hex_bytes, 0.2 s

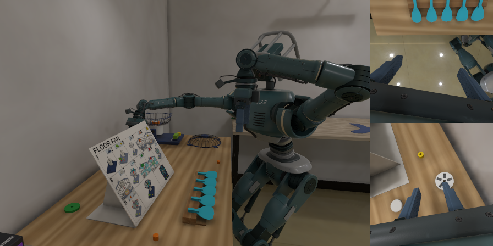R -298 371 1178, -24 82 -52, -91 -1 41, 44. L 194 176 721, -1 100 0, 42 0 91, 110. Base. Camera 507, 0 23 97, 100 0 0

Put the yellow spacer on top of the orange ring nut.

8008008008008008009A78008008008008008000008ED9837CB
